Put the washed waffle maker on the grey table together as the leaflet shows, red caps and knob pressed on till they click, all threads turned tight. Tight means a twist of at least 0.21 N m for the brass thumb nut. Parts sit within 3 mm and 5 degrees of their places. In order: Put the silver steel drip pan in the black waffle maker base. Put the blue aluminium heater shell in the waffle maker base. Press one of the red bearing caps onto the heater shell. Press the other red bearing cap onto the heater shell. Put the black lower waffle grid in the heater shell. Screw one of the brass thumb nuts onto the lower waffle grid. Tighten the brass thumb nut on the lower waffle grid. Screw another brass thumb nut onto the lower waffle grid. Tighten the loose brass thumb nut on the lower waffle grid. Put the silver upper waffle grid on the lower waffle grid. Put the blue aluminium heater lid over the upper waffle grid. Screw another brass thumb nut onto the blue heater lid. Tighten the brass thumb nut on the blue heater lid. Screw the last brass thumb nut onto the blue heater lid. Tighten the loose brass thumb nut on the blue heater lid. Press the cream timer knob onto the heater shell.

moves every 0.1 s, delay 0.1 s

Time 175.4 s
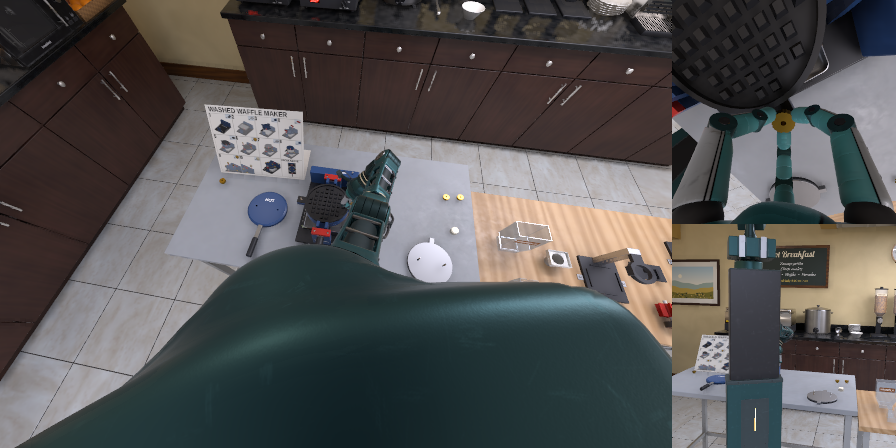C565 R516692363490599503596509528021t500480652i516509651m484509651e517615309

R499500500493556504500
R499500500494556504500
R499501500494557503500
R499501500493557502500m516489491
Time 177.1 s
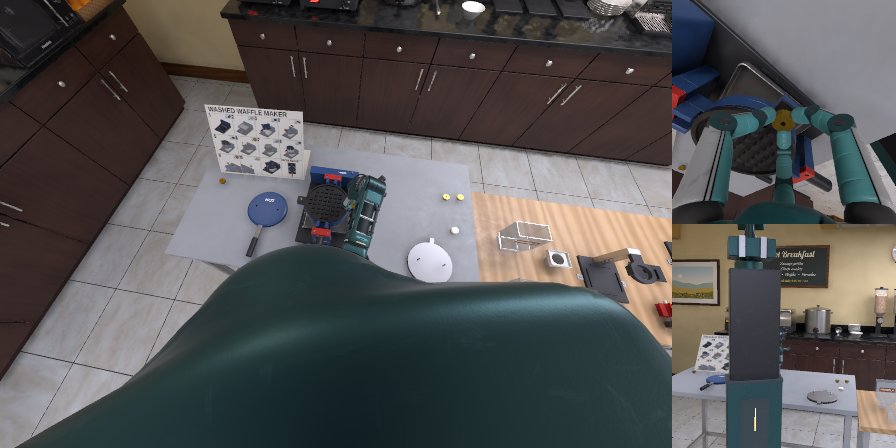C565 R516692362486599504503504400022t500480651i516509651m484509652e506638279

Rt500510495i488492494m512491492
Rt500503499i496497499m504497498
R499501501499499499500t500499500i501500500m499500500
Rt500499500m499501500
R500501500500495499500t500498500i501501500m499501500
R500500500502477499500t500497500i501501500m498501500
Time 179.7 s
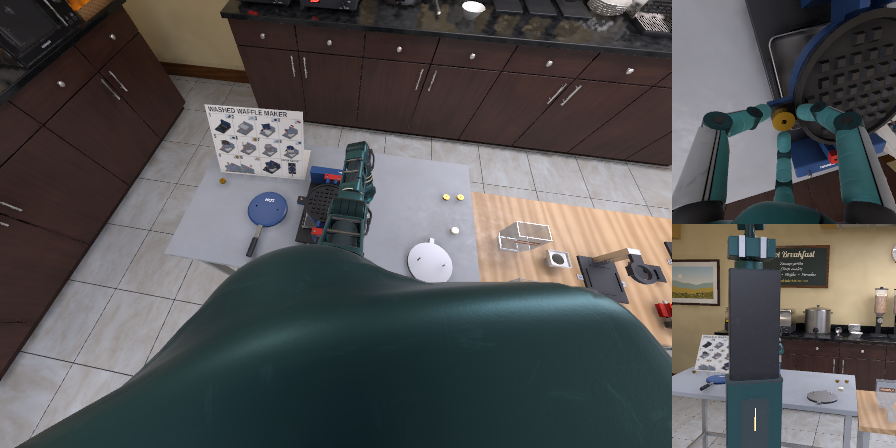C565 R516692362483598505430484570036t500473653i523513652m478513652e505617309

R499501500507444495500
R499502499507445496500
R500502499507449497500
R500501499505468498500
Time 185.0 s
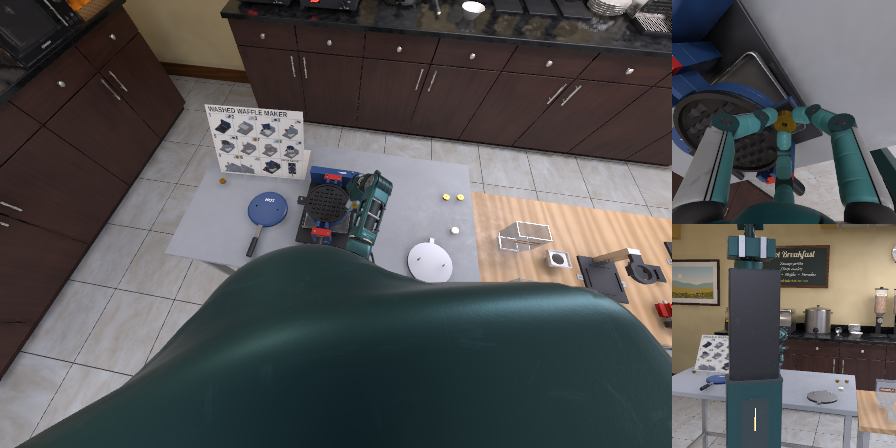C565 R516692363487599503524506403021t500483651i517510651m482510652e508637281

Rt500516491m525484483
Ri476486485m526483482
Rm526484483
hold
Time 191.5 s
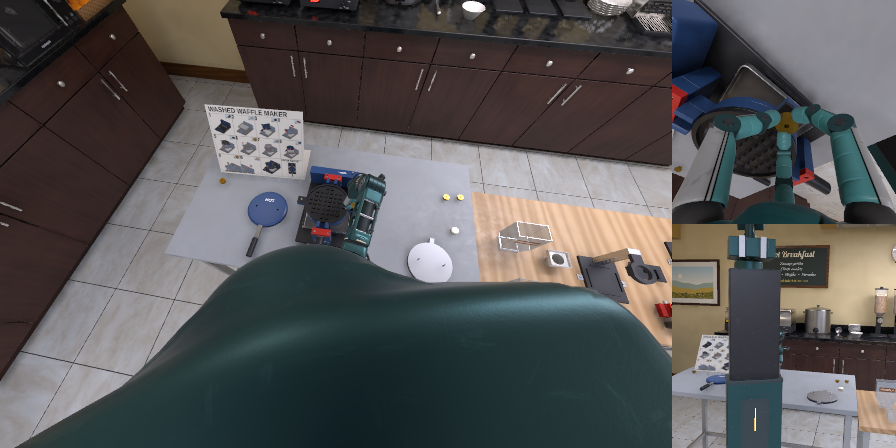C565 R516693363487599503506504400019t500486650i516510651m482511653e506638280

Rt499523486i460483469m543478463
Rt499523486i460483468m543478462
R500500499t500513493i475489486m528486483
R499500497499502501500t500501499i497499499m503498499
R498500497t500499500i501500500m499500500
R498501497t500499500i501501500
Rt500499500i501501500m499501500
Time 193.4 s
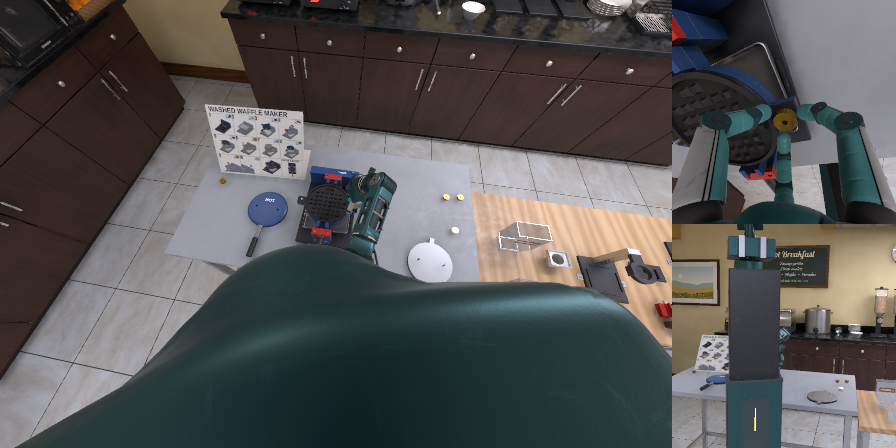C565 R516692362487599502559510420037t500474652i523513652m476514652e511635285

R500501501506455499500
R499500501503476500500
R500500500501493500500
R500499500500499500500
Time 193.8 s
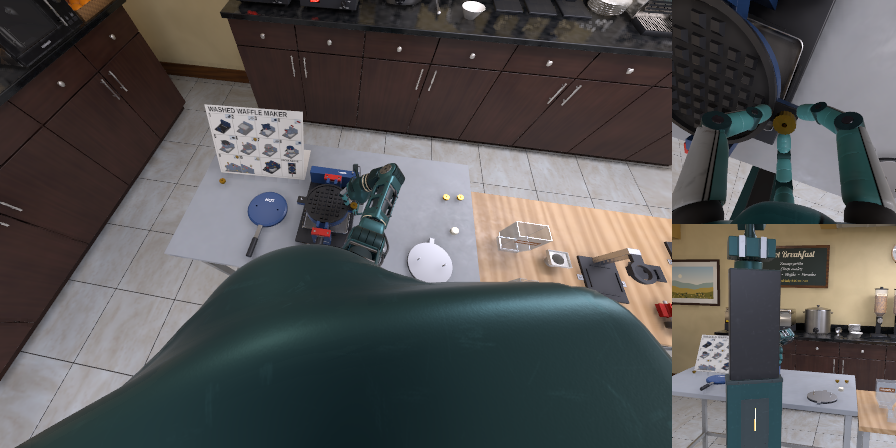C565 R516693362487599503594514469036t500474652i523513652m477513652e516627295

hold
hold
Rt500504500i497498500m504498500
R501501500500501500500
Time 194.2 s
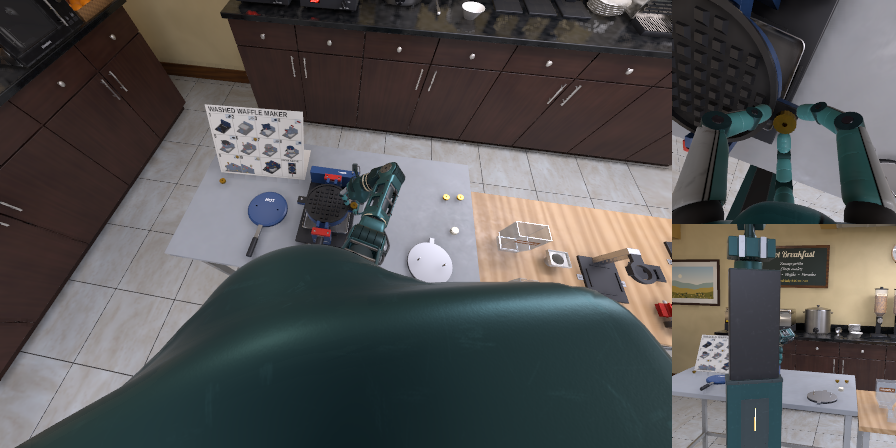C565 R516692363486599503595514470036t500474652i523513652m477513652e516627296

Rm504498500
R500500499500500500500t500504500i497498500m504498500
Ri497498501m504498500
Rt500504501m499500500
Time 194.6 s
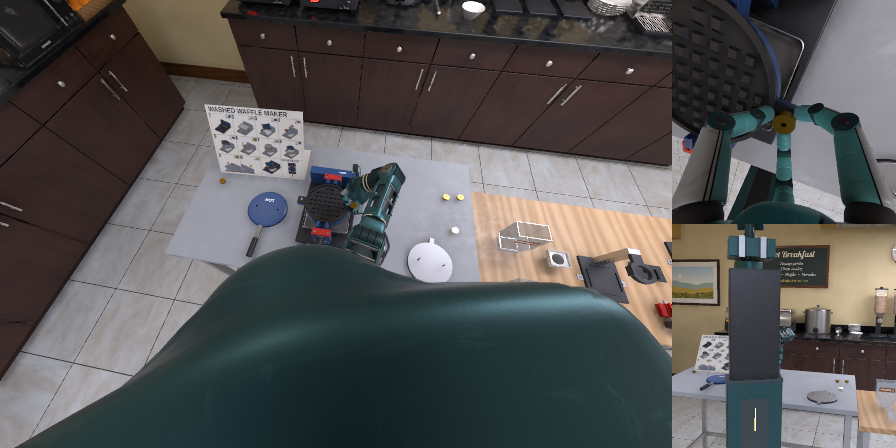C565 R516693363486599503594514470028t500478652i520511652m480511653e516627295

Rt500499500i496498500
R500500501500502500500t500504498i493496497m508495496
R500500500498513500500t500515492i480489488m522487488
R500500500496525501500t500517492i479488487m524486487
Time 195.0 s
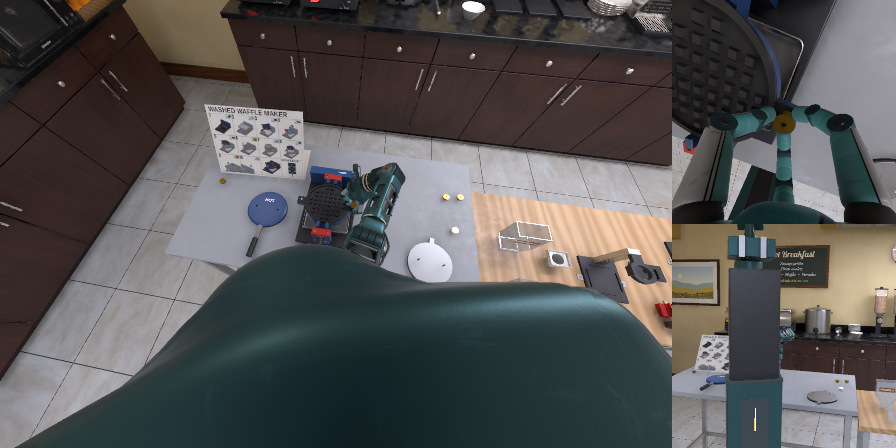C565 R516693363487599503593514467024t500480652i517510652m481511652e516627295

R499500500496532501500t500519490i478487485m525486485
R499499499496534501500t500520489i475485483m528484482
R500499499496533501500t500522488i472484480m531482479
R500499500496533501500t500525485i469482476m533481475
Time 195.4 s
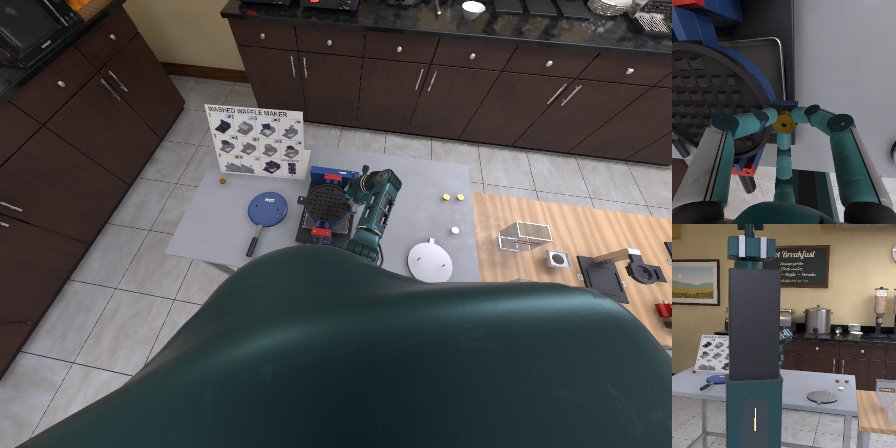C565 R516693362486599502569511429021t500482651i516509651m483510652e512633288

R499500500496534501500t500526484i468481475m534480474
R499500499496533501500
R499499498496525501500t500523486m536479472
R499499498498517500500
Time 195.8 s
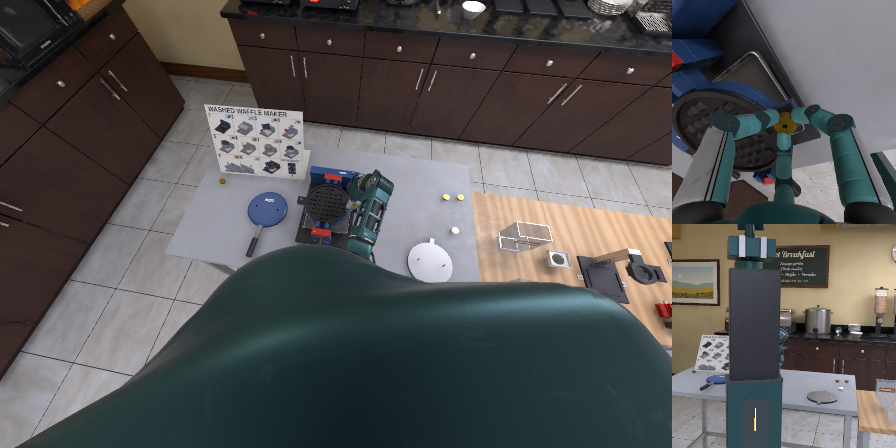C565 R516693362486599502530507405020t500484650i516509651m482510652e508636282

R499500499499513500500
R499500499498512500500
R499500500498512501500
R499500499498511501500
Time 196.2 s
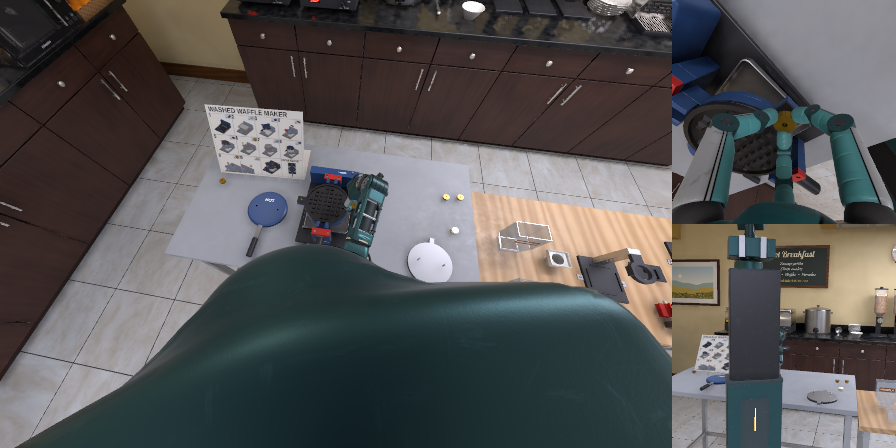C565 R516693363487599503513504401021t500483651i516510651m482510652e507637281

R499500498499508500500
hold
hold
R500499499500500500500
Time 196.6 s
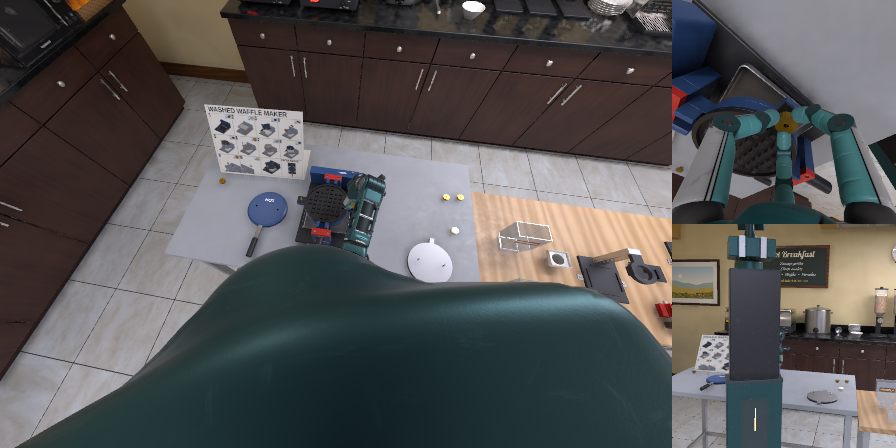C565 R516693363487599503504504400020t500485650i517510651m482510652e506638280

hold
Rt500521487i467482475m536480472
hold
R500500499500500500500i467482475m537480472
Ri467482475m537480471
Ri466482475m537480472
Ri466482475m537480471
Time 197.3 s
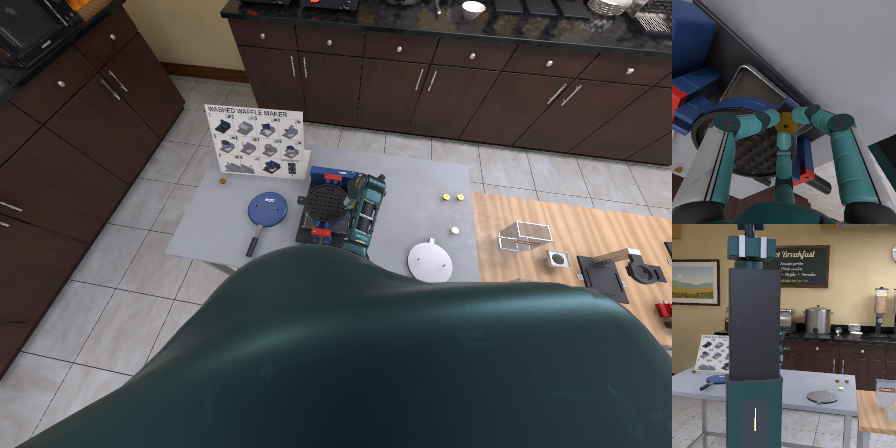C565 R516693363487599503505504400020t500485650i516509651m482511652e506638280

Rt500520488i468483477m536481473
Rt500510495i483491491m519490490
R499500498499501501500t500499500i499500500m501500500
R498500497i501500500m499500500
Rt500499500i501501500m499501500
Rt500499499i501501499
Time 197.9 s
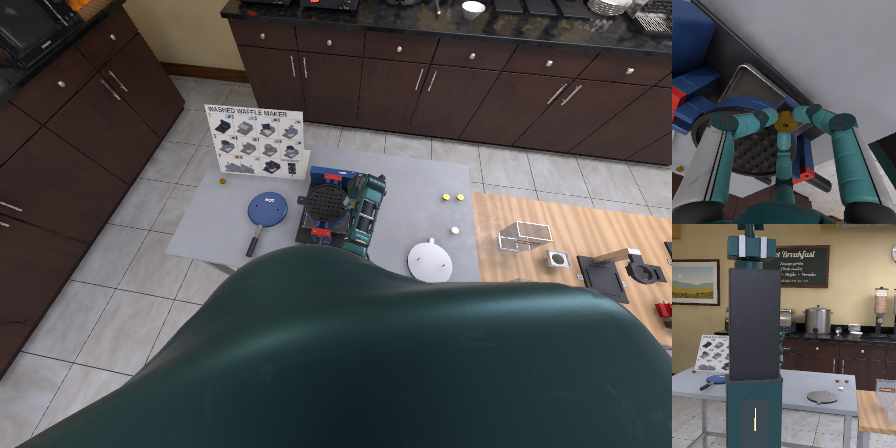C565 R516692363487599503504503400025t500482651i518511652m480511653e506638280

Rt500498499i502501499m497502500
Rt500498499i502501499m496502500
Ri502501500m495503500
hold
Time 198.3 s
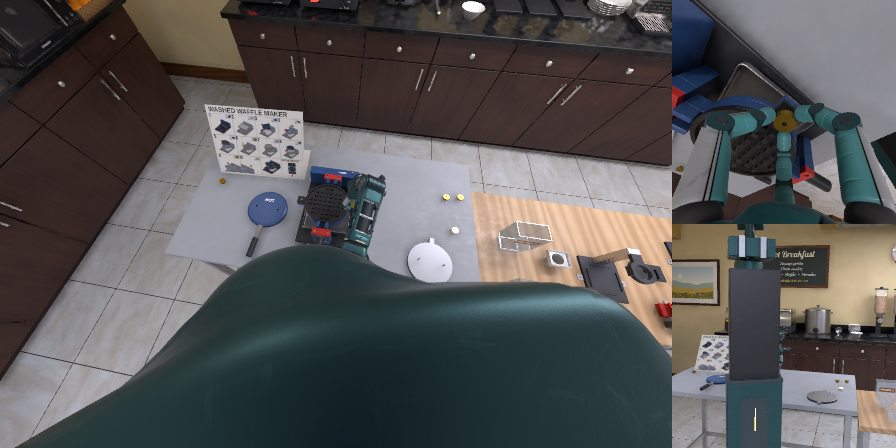C565 R516693363487599502504503400029t500479650i520512651m479512652e506638280

Ri500500501m496502501
hold
R500499500501491500500i499500500
R500499500503476499500
R501499500505466499500m499500500
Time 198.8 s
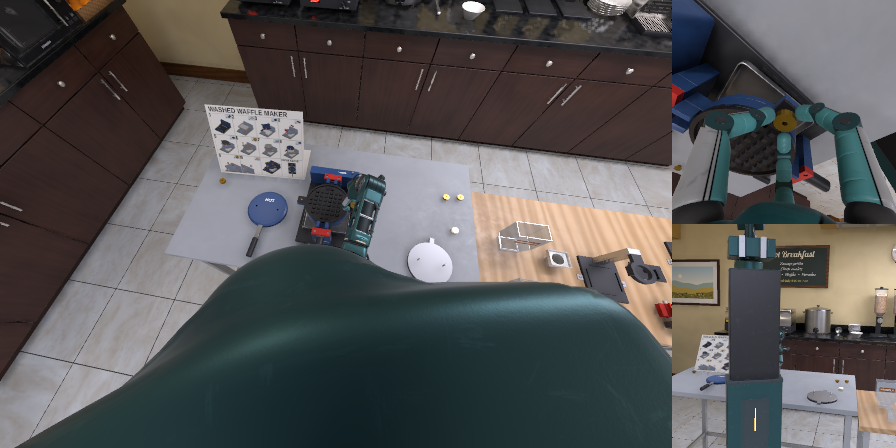C565 R516692363486599502509503400032t500479650i521512652m476514653e506638280

R501499501505462499500m501499500
R501500501505462500500
R501501501505462500500m502499500
R500501500504472500500t500499501i501500500
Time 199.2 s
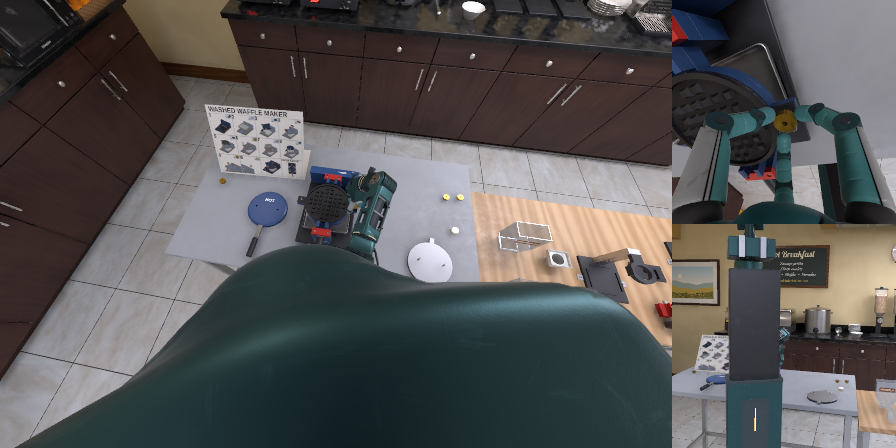C565 R516692363487599502557509419032t500479650i520512651m476514653e511635285

R500500500503486500500
Rt500498501
R500500500500500500500t500497501i501501500
R500500500t500496502i501501501
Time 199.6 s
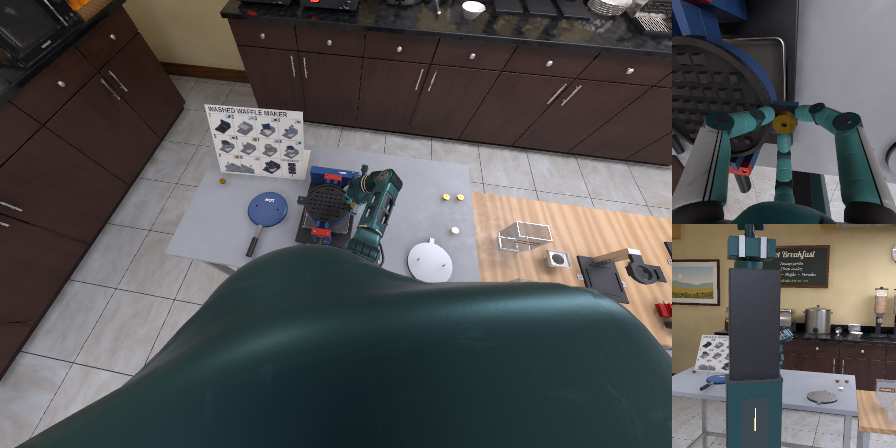C565 R516693362486599503577513437032t500478651i521512652m477513653e513632288

Rm501499500
Rt500503501i497498501m505497500
Rt500505500
Rt500506500i496497500m505497500
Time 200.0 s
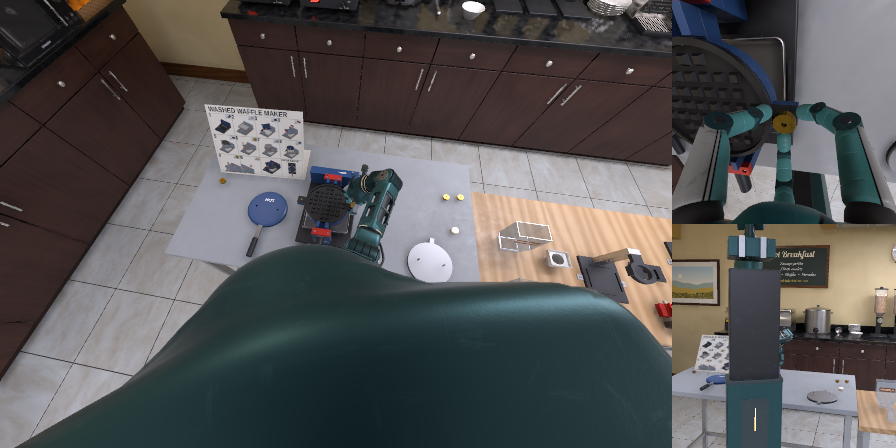C565 R516693363486599503576513437034t500475653i522513653m478513653e513632289

Rt500506500i495497500m506497500
Rt500505500i495497500m501499499
Rt500501499i498499499m503498498
Rt500514492i482490489m520488488
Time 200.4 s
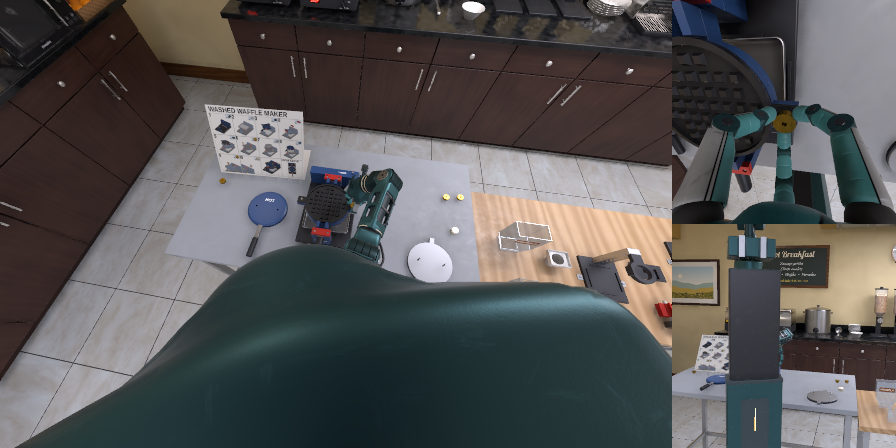C565 R516692363486599503576513437024t500481653i518510653m481511654e513632289

Rt500526484i468482475m534480475
Rt500526485
Rt500523487i471484480m531482479
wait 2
R500499500498512500500
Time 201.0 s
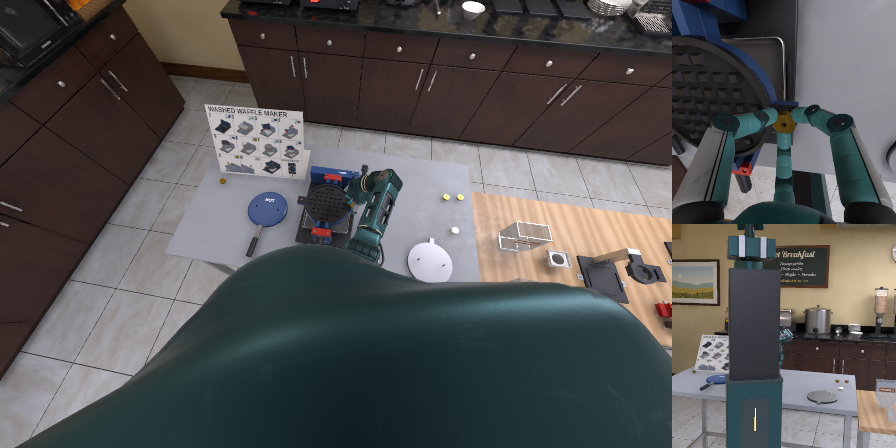C565 R516693363486599503576512436021t500482652i516509651m483510652e513632289

R500499500497523500500
R500499500496528501500t500525486i470483479m532481477
R500499500496529501500t500528483i467481474m535480472
R500500500496529501500t500530480i464479470m539477467
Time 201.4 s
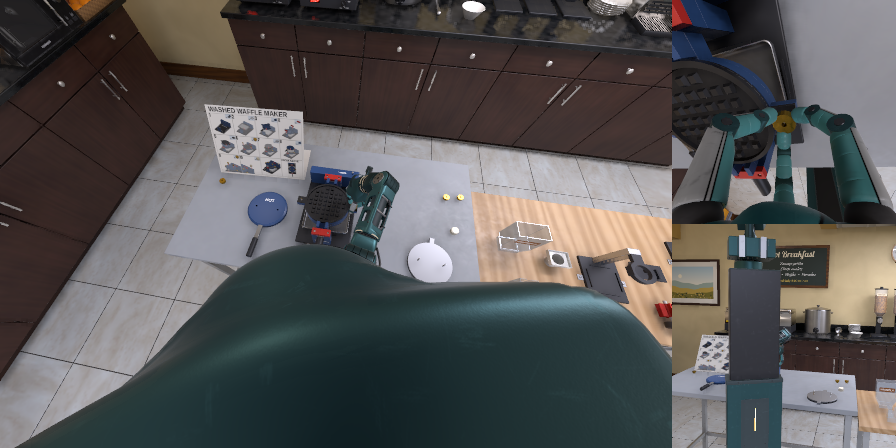C565 R516693363486599502557510419021t500482652i516509652m483510653e511634285

R500500498496529501500t500529481i462478468m542476464
R499500497496529501500t500527482i462479468m542476464
R499499497497528500500i462479468
R499500499498518500500
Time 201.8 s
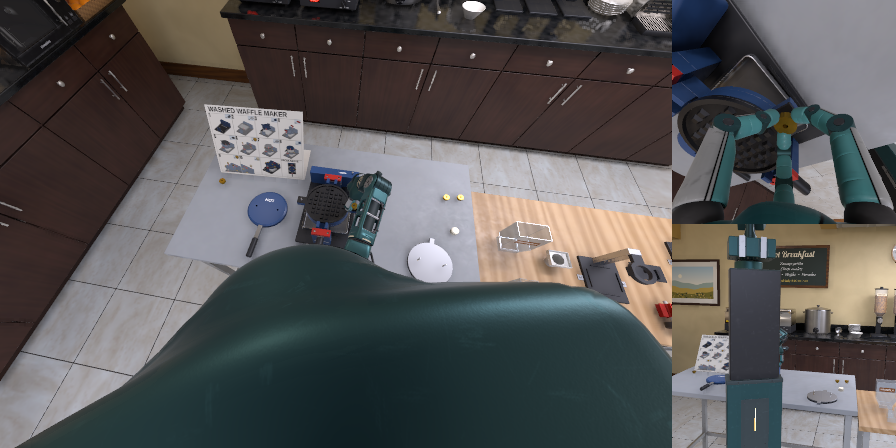C565 R516693363486599502520505402020t500484651i516509651m482510653e507637281

R500500498499508500500i461479468m542476463
Rt500526483i462479468m542476464
Ri462480468m542476464
Rt500520488i469484478m534481475
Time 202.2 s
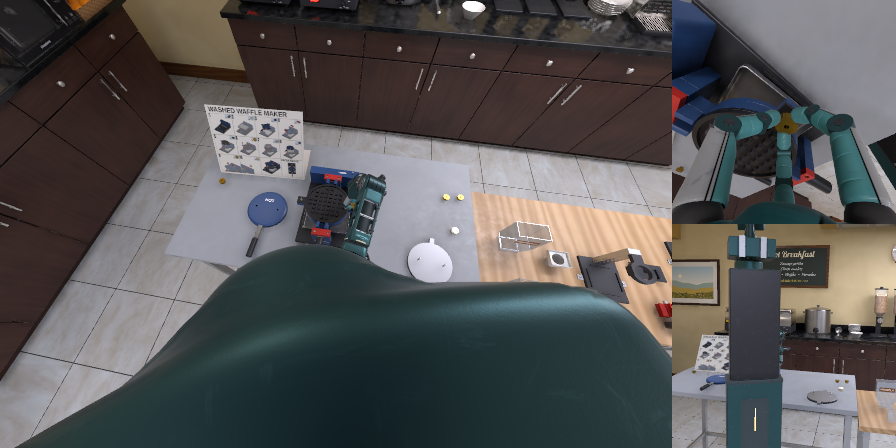C565 R516693363487599503504504400019t500486650i516509651m481511653e506638280

Rt500507496i488494494m513493494
Rt500499500i500500501m500500501
Rt500499500i501501500m499500500
Rt500499500i501501500m499501500
Rt500499499i501501499m498501499
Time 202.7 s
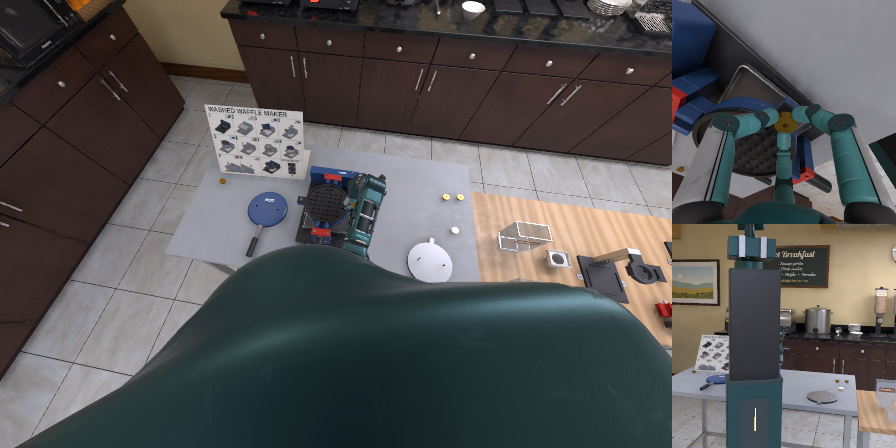C565 R516692363487599503504504400024t500483651i518510652m480512654e506638280

Rt500496500i504502500m496503500
Rt500493501i505503500m495503500
Rt500491501i505503500m495503500
R499500500t500495501i502501500
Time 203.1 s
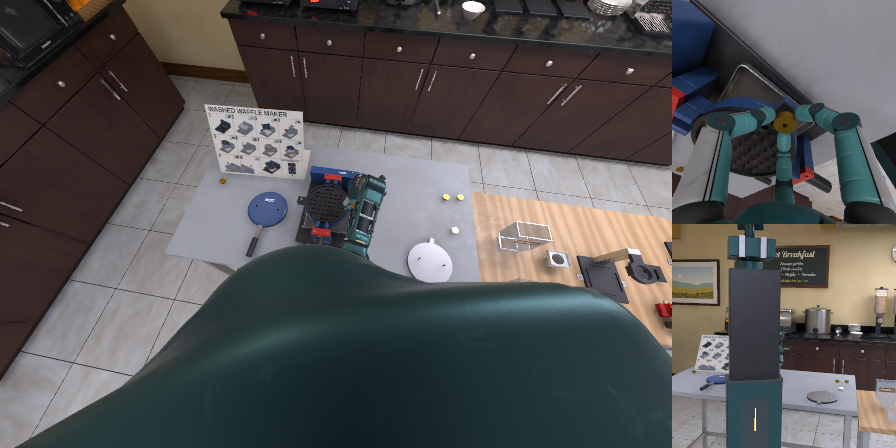C565 R516692363487599503504503400032t500478651i522513652m478513652e506638280

hold
hold
hold
R500499499502479500500m500500501
R500499499505459499500m501500500
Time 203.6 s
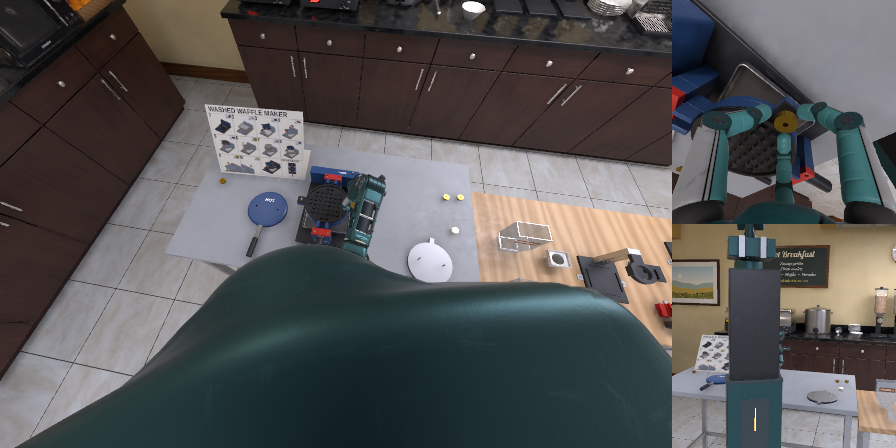C565 R516693363487599503504503400037t500474652i523513652m475514652e506638280

R501499500507450499500
R501501500507453499500m502499500
R501500501505469500500
hold
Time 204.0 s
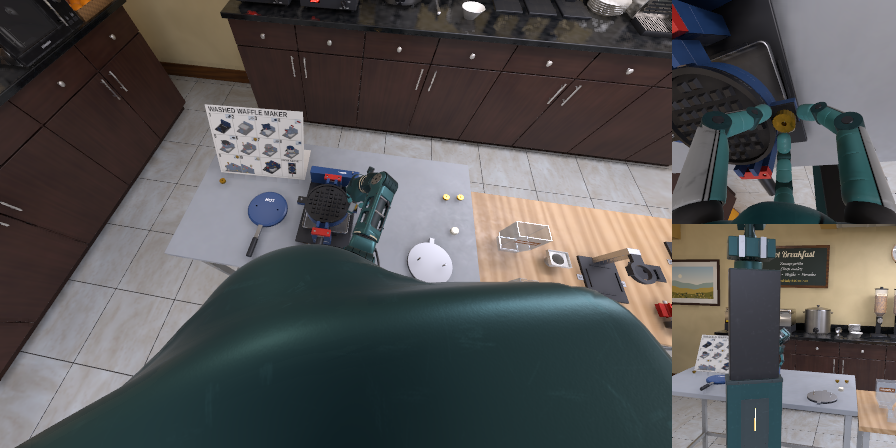C565 R516693362487599502563510423037t500474652i523513652m476514652e511634286

hold
hold
hold
Rt500502501i499499501m503498500
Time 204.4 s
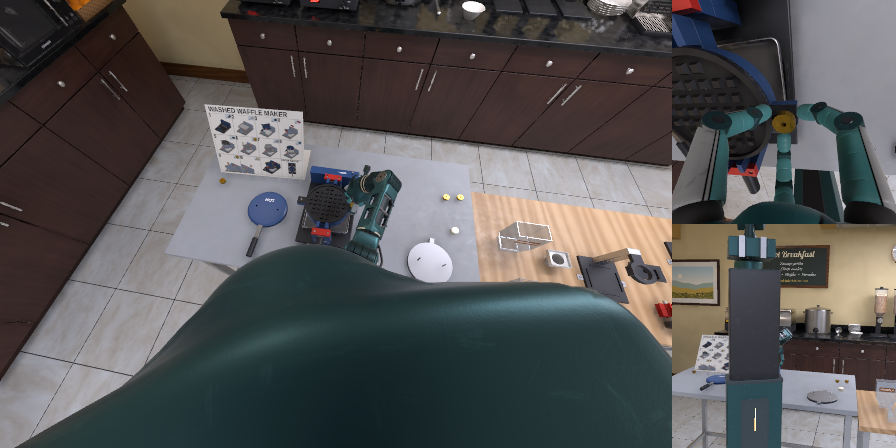C565 R516692362486599503570512430036t500474652i523513652m477513653e512633287

Rt500504501i497498501m505497500
Rt500504500i496498500
Rt500506500i495497500m505497500
Rt500506500i495497500m501499500
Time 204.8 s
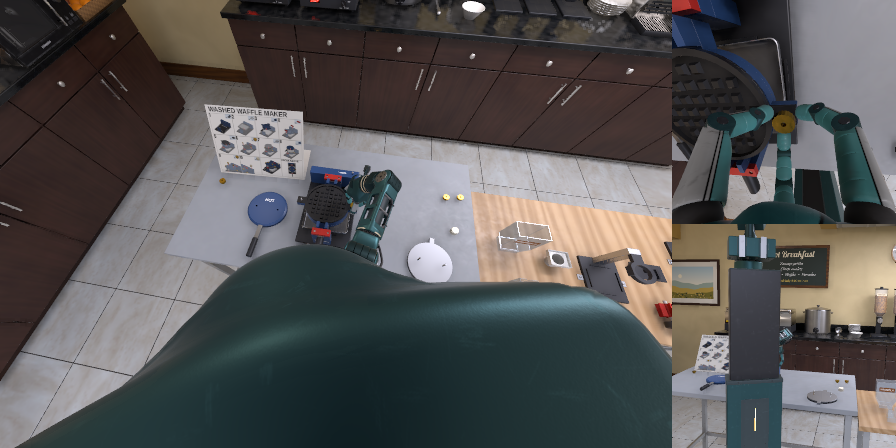C565 R516692362486599502570512430030t500477653i521512653m480511653e512633287

Rt500505500i495497500
Rt500500499i498499500m500500499
R500501500t500513493i484491491m519489490
Rt500523487i472484481m531482480
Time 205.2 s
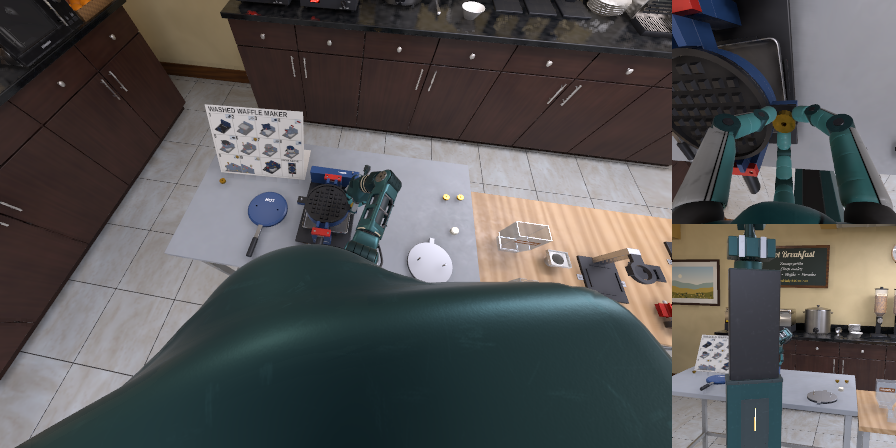C565 R516692363486599503570512430025t500480653i517510653m481511653e512633287

Rt500526486i471483479m532481478
hold
Rt500527484i468482476m534480475
Rt500530481i465480471m537479470
Rt500533479i462478467m540477466
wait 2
R500499500500505500500
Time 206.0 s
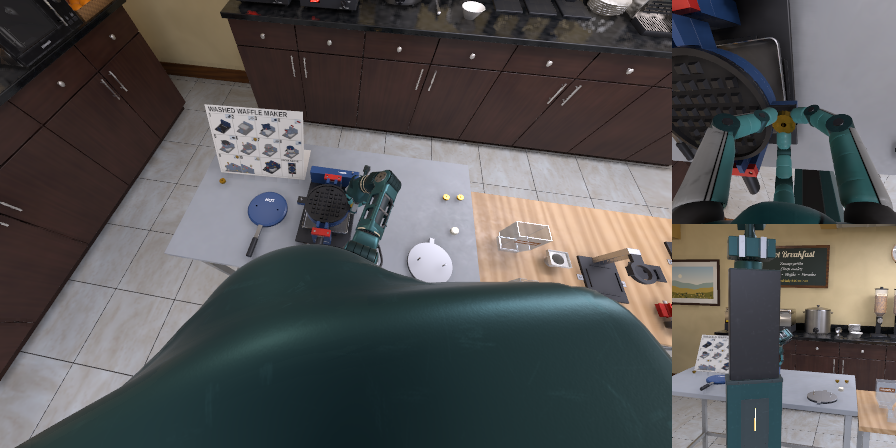C565 R516693362486599502570511430020t500482652i516509652m483510652e512633287

R500499500499510500500
R500499500498513501500
R500499500498514501500
R500499500498514500500
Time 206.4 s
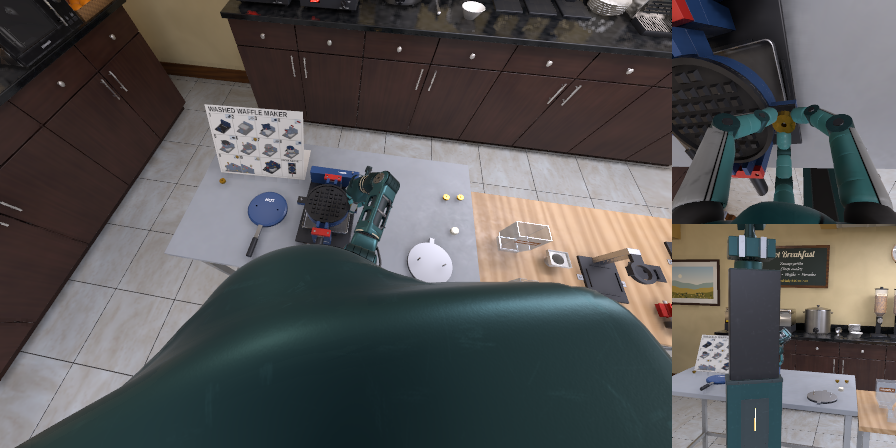C565 R516693362486599502562510422020t500482652i516509652m483510652e511634286

R500499500499513500500
R498500499499510501500i466480470m541476465
R497500499499508501500
R497500499499506500500
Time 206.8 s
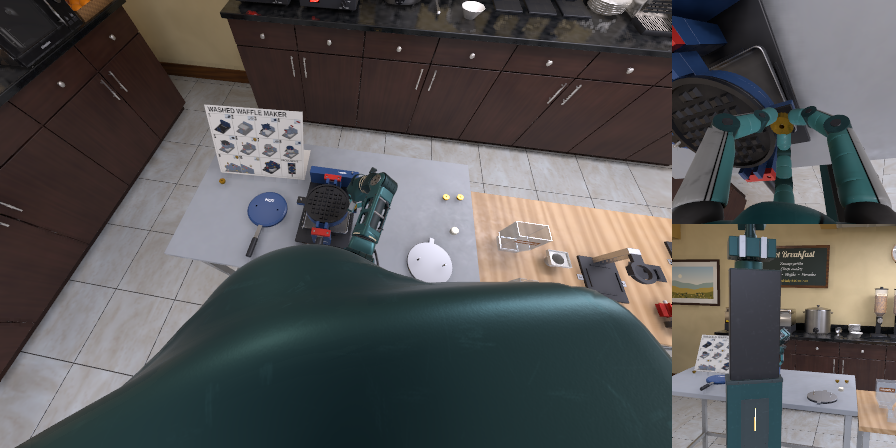C565 R516692363486599503549509413020t500482652i513507651m481511653e509635284

R497500499499506500500i467482471m542475464
R497500499500506500500
R497500499500506501500
R498500498499509501500t499530479i465481470m542474464
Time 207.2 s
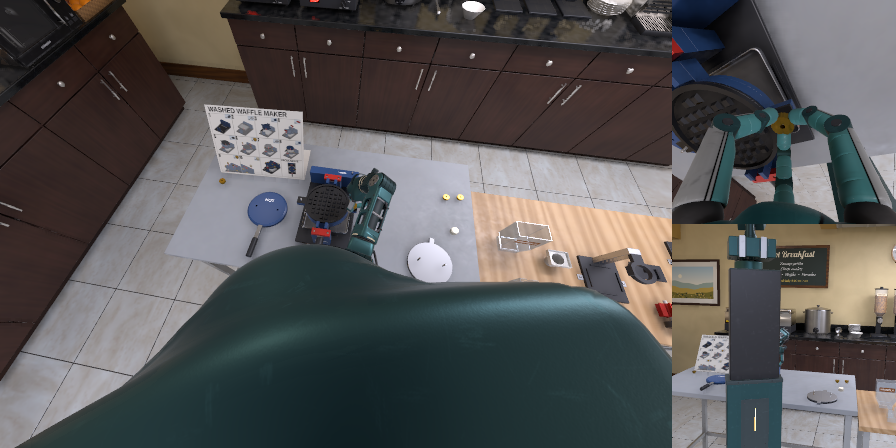C565 R516692363487599503543508410020t500484651i514508651m481511653e509636283

R499500497498512501500t499529480i464481470m542474464
R499500497498513500500t499529480i464481469m542474463
R498500498498513500500t499529480i463481469m542474463
R498500498499511501500t499530480i463481470m542474462
